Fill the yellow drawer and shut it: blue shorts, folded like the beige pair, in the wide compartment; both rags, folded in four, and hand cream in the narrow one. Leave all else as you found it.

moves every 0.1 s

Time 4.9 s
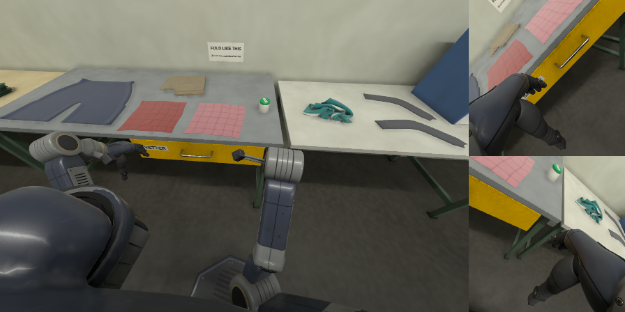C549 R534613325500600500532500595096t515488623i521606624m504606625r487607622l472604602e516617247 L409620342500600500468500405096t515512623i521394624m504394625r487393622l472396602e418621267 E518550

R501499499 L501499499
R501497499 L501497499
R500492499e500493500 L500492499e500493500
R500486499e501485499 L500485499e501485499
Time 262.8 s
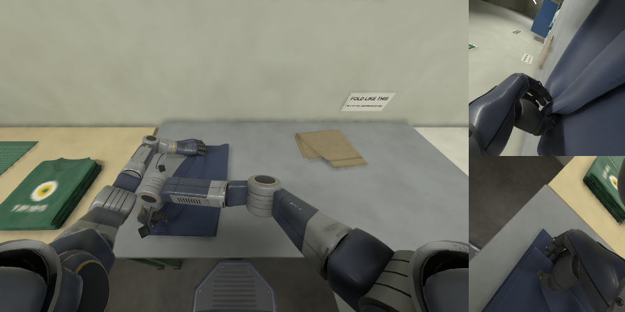C550 R435654298525597501403525494027t515526624i521567625m504567625r488568622l472570609e525597297 L461654383538582543408537511027t515474624i521433625m504432625r487432622l472430609e421604293 E500550

R501499499
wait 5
R501499500
Re499496502
hold
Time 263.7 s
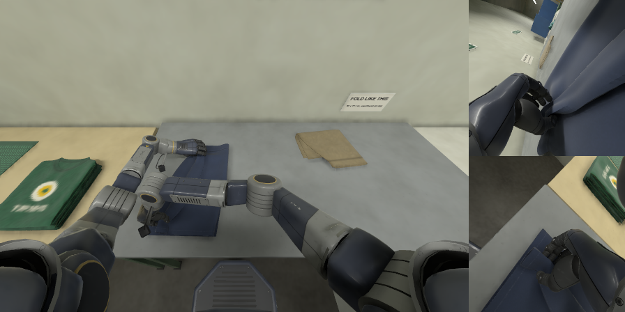C550 R435654298525597501403525494027t515526624i521567625m504567625r488568622l472570609e524597297 L461654383538582543408537511027t515474625i521433625m504432625r487432622l472430609e421604293 E500550

hold
hold
R500498498500500501500t500499500i500501500m500501500r500501500l500501500 L498497499t500501500i500499500m500499500r500499500l500499500
R498496498500500502500t500497500i500504500m500504500r500504500l500504500 L495495499t500503500i500496500m500497500r500496500l500496500
R495493499500499504500l500503500 L492493498
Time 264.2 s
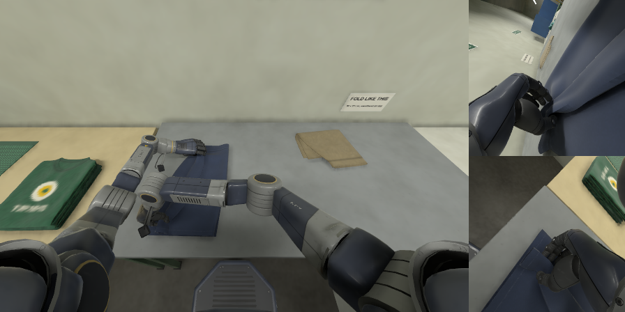C550 R434653298524597501403524494029t515525624i521569625m504569625r488569622l472571609e525596298 L460653383538582543408537511029t515475625i521432625m504431625r487431622l472429609e420604293 E500550

R493490499500499505500t500496500i500504500m500504500r500504500l500504500 L489491498t500503500i500497500m500497500r500497500l500497500
R492490499500500505500 L488490498t500503500i500497500m500497500r500497500l500497500
R492490498500500505500t500496500i500503500m500503500r500503500l500503500 L489490498t500503500i500497500m500497500r500497500l500497500
R492490498500500505500 L489490499t500503500i500497500m500497500l500497500
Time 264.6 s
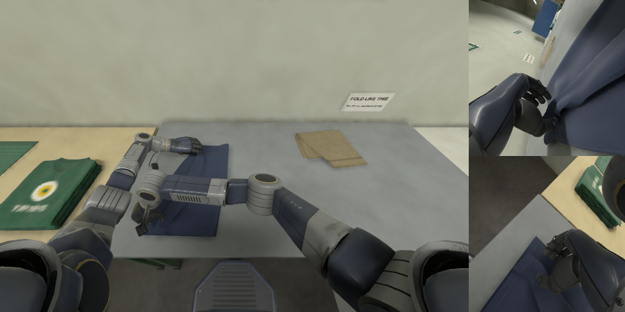C550 R430649298517599501402517493037t515521624i521573625m504573625r488574622l472575609e525596298 L455650383538582543408537511037t515479625i521427626m504427625r487426622l472425609e418602293 E500550

R492490499500500505500t500497500i500503500m500503500r500503500l500503500 L489490499500501500500t500503500i500497500m500497500r500497500l500497500
R492491499500500505500 L489490499t500503500
R492491499500500505500t500497500i500503500m500503500r500503499l500503500 L489490498t500504500i500497500m500497500r500497500l500497500
R491490499500500506500 L488490498
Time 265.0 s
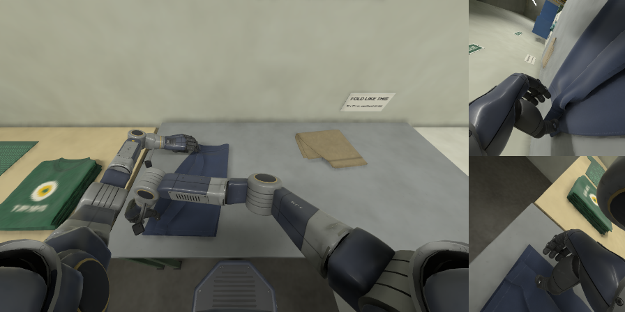C550 R426646298510600501401510493043t515518624i521576625m504576625r488577622l472578609e524596298 L449646383539582542408538512043t514482625i521424626m504424625r487423622l472421609e416600294 E500550

R491490499500500505500t500497500i500502500m500503500r500503500l500503500 L489490499t501503500i500497500m500497500r500497500l500497500
R492491499500500505500 L491490499
R494492499499500504500t500498500i500502500 L492491498t500502500
R496493499499500503500 L493493498t500501500
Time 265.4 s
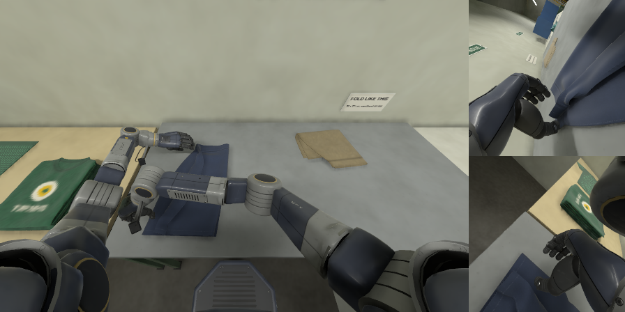C550 R422642298503600501400503493048t515515624i521578625m504579625r488579622l472581609e524596297 L445642383539582542408538512049t515485625i521421626m504421625r487421622l473419609e414597294 E500550

R496495499500500503500 L495495498
R498497499
hold
hold
hold
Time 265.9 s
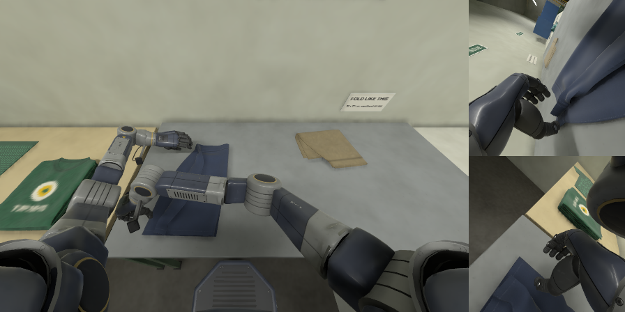C550 R421641298500600500400500493050t515515624i521579625m504579625r488580622l472581609e524596297 L443641383539582542408538512050t515485625i521421626m504421625r487421622l473419609e413597294 E500550

hold
L502498498
hold
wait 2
R508496501500503500500t500499500m500501500r500501500l501501500 L504498499499498502500t500501500i500499500m500499500r500499500l500499500
